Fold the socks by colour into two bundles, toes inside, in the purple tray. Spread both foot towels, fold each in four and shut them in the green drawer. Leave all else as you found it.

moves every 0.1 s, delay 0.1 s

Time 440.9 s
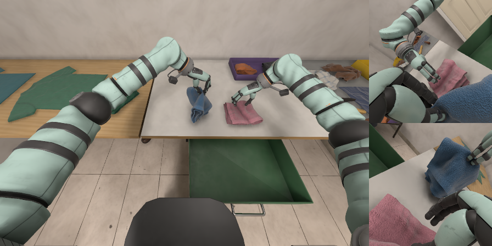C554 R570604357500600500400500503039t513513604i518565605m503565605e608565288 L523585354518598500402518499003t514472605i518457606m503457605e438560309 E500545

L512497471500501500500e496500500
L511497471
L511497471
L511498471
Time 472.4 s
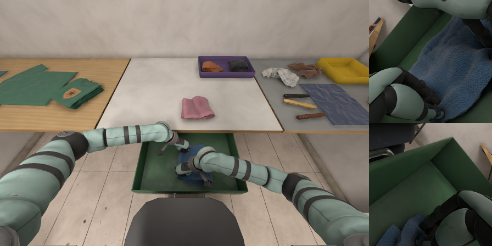C554 R500652290500600500400500502004t512525605i518542606m503541606e591608268 L501652319501600500400501502002t513468606i517453605m503454607e415584295 E500545

Rt503526490i498485492m501493495 Lt505460476i498526487m501514492
Rt506539480i497476486m501488492 Lt506457472i498528484m501515491
Rt507541476i496474484m501486491
Rm501485491
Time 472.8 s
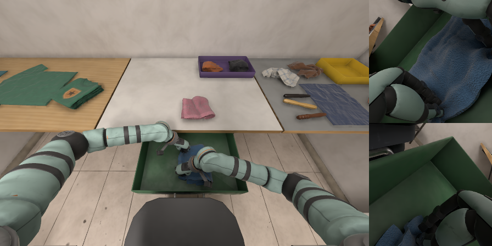C554 R500653290500600500400500502001t513528604i518541605m504541606e591608267 L501652319501600500400501502000t514466605i518454606m505457605e415584294 E500545

R502502499t506540476 L500503499
Rt506541476i496473483
R503501500m502484490 L501502499
Rt507541475i496473482
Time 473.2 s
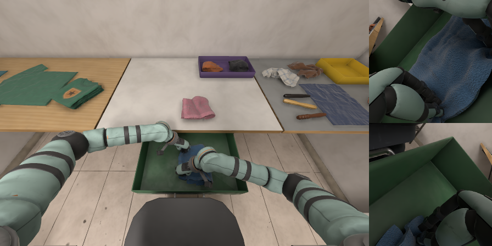C554 R500653290500600500400500502000t512528604i518541605m503542606e592607267 L501652319500600500400500502000t514466605i518454606m505457604e415584295 E500545

R503502500i496472482m502483490 L502503499
hold
R503502499 L502502499
hold
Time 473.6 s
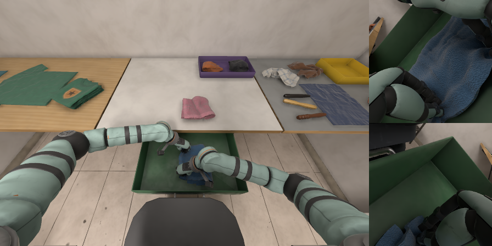C554 R501653290500600500400500502000t512528604i518541605m503541606e593607267 L502652319500600500400500502000t514466605i518454606m505457604e416584295 E500545

R503502500 L502503499
hold
R503502500 L501502500
L501502500
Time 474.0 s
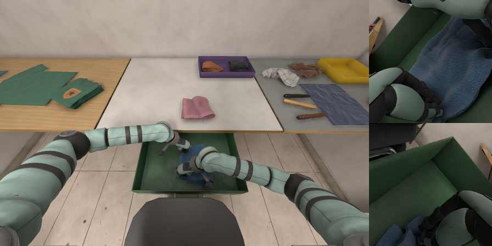C554 R501653290500600500400500502000t512528604i518541605m503541606e593607267 L502652319500600500400500502000t514466605i518454606m505458604e416584295 E500545

hold
hold
R502498498 L501499499
R503493497 L502494499
R503490496 L502490499
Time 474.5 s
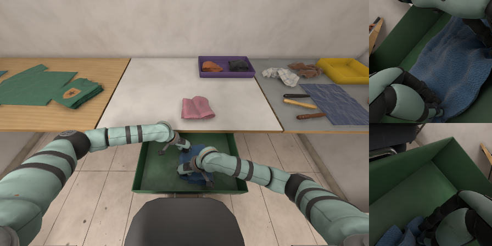C554 R502652289500600500400500502000t512528604i518541605m503541606e594607267 L502652319500600500400500502000t514466605i518454606m505458604e416584295 E500545

R502487495 L502487499
R502485495t507542475 L502486499m500510494
R502486495 L502486499
R502488496 L502487499
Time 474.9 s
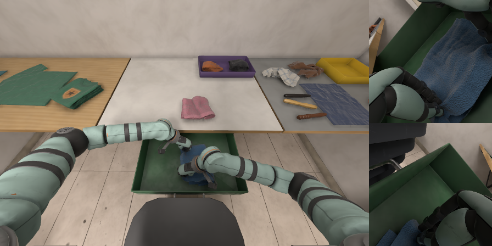C554 R503646288500600501400500502000t512528604i518541605m503541606e596605267 L503647319500600500400500502000t514466605i518454606m504461603e415581296 E500545

R502490497m502483489 L501489499t506458472
R501493498
Rm502482489 L500497499
hold
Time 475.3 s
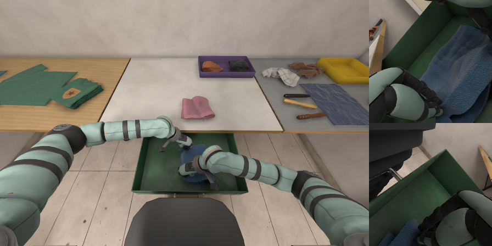C554 R503643287500600500400500503000t512529605i518541605m503541606e596604268 L504644319500600500400500502000t514465605i518454606m503462602e415579297 E500545

hold
Ri495472481
hold
R499499499
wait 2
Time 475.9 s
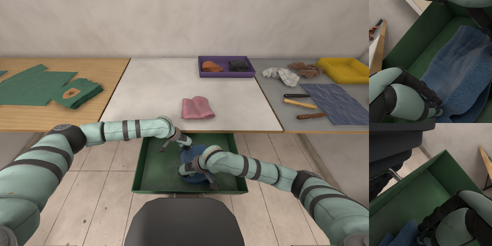C554 R503643287500600500400500502000t513528605i518541605m503541607e596604268 L504643319500600500400500502000t514465605i518454606m503462602e415579297 E500545

hold
R498503500 L499502499
R497506502 L498506499
R497508503 L497508499
R497508503 L496508499
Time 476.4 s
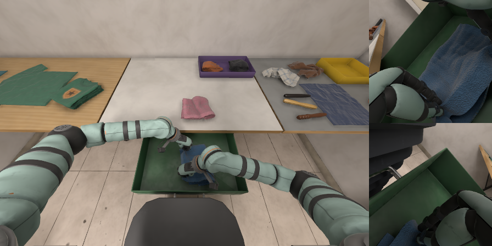C554 R502645288500600500400500502000t513528605i518541605m503541607e595605268 L503645319500600500400500502000t514465605i518454606m503462602e415581296 E500545

R497508503 L496508499
R497506503 L497507499
R498503501
hold
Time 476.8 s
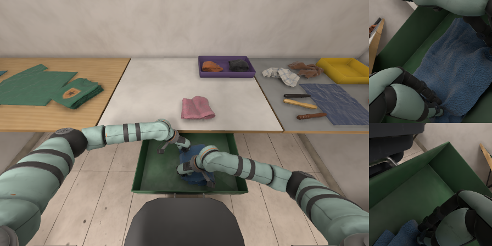C554 R501649289500600500400500502000t513528605i518541605m503541607e593606268 L502649319500600500400500502000t514465605i518454606m503462602e415582295 E500545

hold
hold
Rt506539478i496476485m502486491 Lt505462476i498525486m501505497
R499499500t503521491i498492495m500500496 Lt501482491i499510495m500494501
Rt501498499i500513501m500514500 L499499499t499508499i500492499m500485502
